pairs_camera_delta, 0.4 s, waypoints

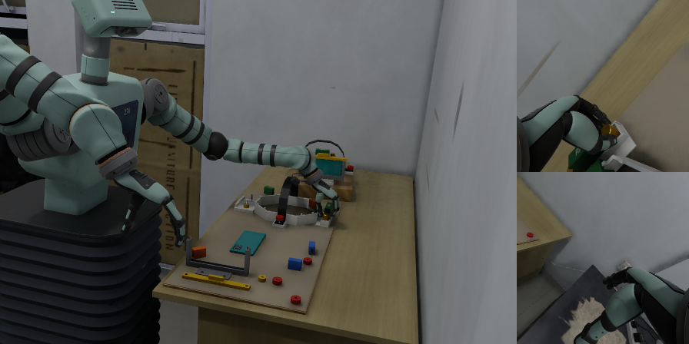R -177 103 888, -6 95 31, 96 14 -23, 81, tips 13 -10 103, 18 89 104, 3 90 105. L 219 138 1714, -4 94 33, -96 -13 25, 12, tips 13 -26 104, 18 -52 105, 3 -49 105. Base. Camera 685, 6 -95 -30

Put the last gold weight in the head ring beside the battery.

R: position x=+0 y=+0 z=+0 | L: position x=+0 y=+0 z=+0 grip=-2 thumb thumb_x=+0 thumb_y=+0 thumb_z=+0 index index_x=+0 index_y=+0 index_z=+0 | base forward=+0 left=+0 turn_left=+0.0
